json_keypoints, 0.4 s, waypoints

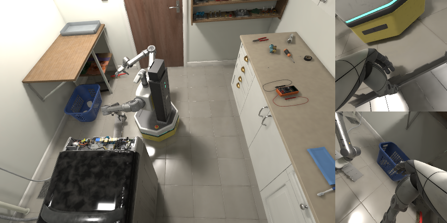R 540 -298 519, 0 0 -100, 82 57 0, 104, tips 7 -27 126, 25 130 124, 7 130 124, -11 130 120. L 493 92 69, 7 23 -97, 90 40 16, 40, tips 14 -23 134, 25 -79 135, 7 -79 135, -10 -44 72. Base. Camera -713 1248 2017, 25 -58 -78, -95 -30 -9
{"right": {"points": [540.4, -297.9, 638.7, 489.5, -333.1, 518.7, 591.0, -262.4, 518.7], "thumb": [6.7, -26.7, 125.5], "index": [24.7, 129.5, 123.6], "middle": [6.6, 129.7, 123.8], "ring": [-11.4, 130.1, 120.2]}, "left": {"points": [484.5, 63.7, 185.1, 519.5, 103.8, 73.4, 465.5, 79.6, 63.9], "thumb": [14.0, -22.9, 133.9], "index": [25.2, -78.6, 135.4], "middle": [6.6, -79.4, 134.9], "ring": [-10.4, -43.8, 71.6]}, "base": [0.0, 0.0, 0.000]}

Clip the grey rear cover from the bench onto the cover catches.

{"right": {"points": [540.4, -298.0, 638.7, 489.5, -333.2, 518.7, 591.0, -262.4, 518.7], "thumb": [7.0, -28.9, 124.3]}, "left": {"points": [484.7, 69.7, 156.7, 520.0, 110.9, 45.6, 466.3, 86.4, 35.6]}}
